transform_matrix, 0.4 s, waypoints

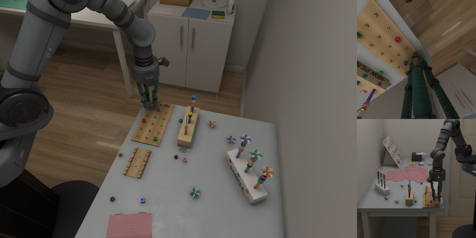R 524 225 43, -1 0 -100, -94 34 1, 29. Base. Camera 536 -385 647, 12 63 -77, 99 -17 1
matrix: -0.337 -0.941 -0.010 0.524 -0.941 0.337 0.001 0.225 0.003 0.010 -1.000 0.043; gripper: 0.029
base: 0.000 0.000 0.000

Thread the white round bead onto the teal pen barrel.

matrix: -0.337 -0.941 -0.011 0.525 -0.941 0.337 0.002 0.230 0.002 0.011 -1.000 0.023
